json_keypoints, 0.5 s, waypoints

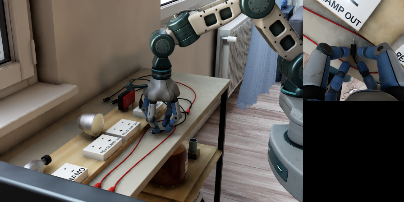R 486 -126 28, -1 0 -100, -55 -83 1, 29, tips 0 -24 158, 24 0 157, 0 24 158, -25 0 158. Base. Camera 517 1042 576, 0 -93 -37, -100 0 0
{"arm": {"points": [486.2, -125.6, 147.7, 499.1, -105.5, 27.6, 471.9, -146.3, 27.9], "thumb": [0.0, -24.0, 157.8], "index": [24.2, 0.0, 157.4], "middle": [0.0, 24.1, 157.6], "ring": [-24.6, 0.0, 157.7]}, "base": [0.0, 0.0, 0.000]}

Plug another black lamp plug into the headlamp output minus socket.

{"arm": {"points": [481.5, -126.9, 135.0, 494.7, -106.6, 14.9, 467.6, -147.5, 15.0], "thumb": [0.0, -24.4, 158.3], "index": [24.7, 0.0, 156.8], "middle": [0.0, 24.0, 157.0], "ring": [-24.5, 0.0, 157.0]}}
